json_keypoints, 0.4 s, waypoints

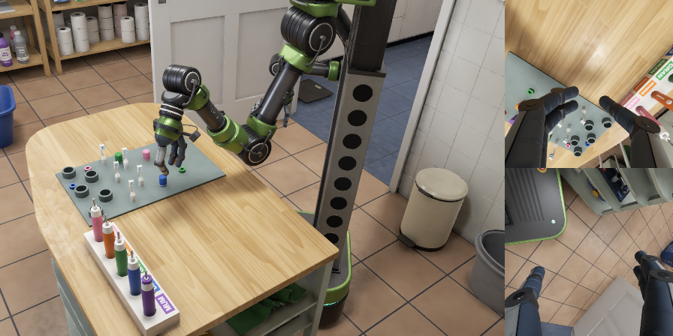R 184 -219 760, 36 0 -93, 93 0 36, 126, tips 0 -75 146, 12 74 147, -12 74 147. L 403 533 1010, 0 0 -100, 28 96 0, 29, tips 0 24 145, 12 -23 146, -12 -23 147. Base. Camera 103 1579 1806, 6 -80 -59, -99 -12 6
{"right": {"points": [140.6, -219.3, 871.6, 116.4, -219.4, 733.2, 252.4, -218.9, 786.5], "thumb": [0.0, -74.9, 145.6], "index": [11.5, 73.7, 146.7], "middle": [-11.5, 73.7, 146.7]}, "left": {"points": [403.3, 532.6, 1130.3, 410.4, 556.7, 1010.4, 396.5, 509.3, 1010.2], "thumb": [0.0, 23.7, 145.3], "index": [11.5, -23.0, 146.1], "middle": [-11.5, -22.7, 146.6]}, "base": [0.0, 0.0, 0.000]}

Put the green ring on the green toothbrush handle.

{"right": {"points": [140.4, -219.7, 871.4, 116.3, -219.7, 733.0, 252.3, -219.2, 786.4], "index": [11.5, 73.6, 146.8], "middle": [-11.5, 73.6, 146.8]}, "left": {"points": [420.6, 384.9, 1061.2, 429.4, 407.6, 941.1, 411.8, 361.6, 941.3], "thumb": [0.0, 22.9, 145.2], "index": [11.5, -23.1, 146.0], "middle": [-11.5, -22.0, 146.6]}, "base": [0.0, -0.1, 0.000]}
